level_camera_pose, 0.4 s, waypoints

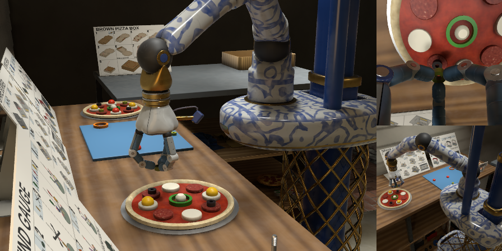R -70 380 988, 0 100 2, -38 2 -92, 14, tips 0 -16 132, 13 7 132, -13 7 132. Base. Camera 459, 0 27 96, 100 1 0
R483595497500600502462502408014t500500500i500500500m500500500 B500500500

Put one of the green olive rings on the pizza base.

R486601476500600501464501407000t500504497i494495495m505496496
